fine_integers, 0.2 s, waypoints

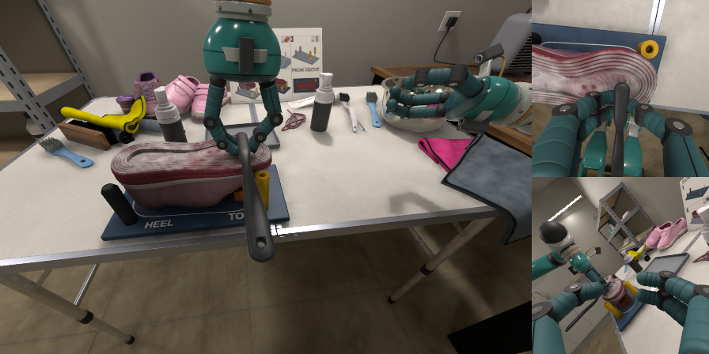R 501 -247 183, 38 93 4, 72 -27 -64, 37, tips 0 -28 130, 12 26 131, -12 26 131. L 454 -1 131, -8 8 -99, 7 -99 -9, 10, tips 0 15 145, 12 -12 146, -12 -13 146. Base. Head -6 41. Camera 189 -9 294, 75 -8 -66, -10 -99 0
50126,-24692,18274,-15712,-3925,-9936,3661,0,-2767,12965,1152,2592,13052,-1151,2616,13071,45378,-140,13072,-30521,-1122,1252,1016,0,1479,14472,1151,-1243,14569,-1151,-1251,14581,0,0,0,-1039,7211

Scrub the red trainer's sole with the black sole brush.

50141,-24684,18277,-15715,-3924,-9936,3687,0,-2788,12942,1151,2602,13043,-1151,2626,13062,46429,-544,12874,-30415,-1169,1417,0,0,-560,13547,1151,385,13892,-1152,619,13699,-3,-1,0,-1041,7204
